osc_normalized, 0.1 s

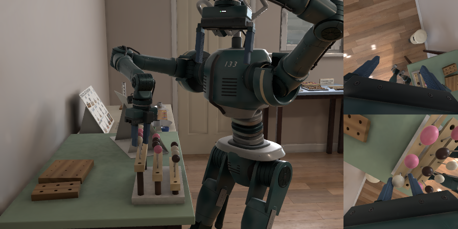R 425 -74 203, 5 -6 -100, -99 -16 -4, 40. L 451 352 508, 20 8 -98, 42 -91 1, 110. Base. Camera 1102 1010 567, -59 -78 -21, -80 60 -2

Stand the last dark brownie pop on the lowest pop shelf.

[0.000, 0.000, 0.025, 0.000, 0.000, 0.000, 0.28, 0.000, 0.000, 0.000, 0.000, 0.000, 0.000, -1.00, 0.000, 0.000, 0.000]
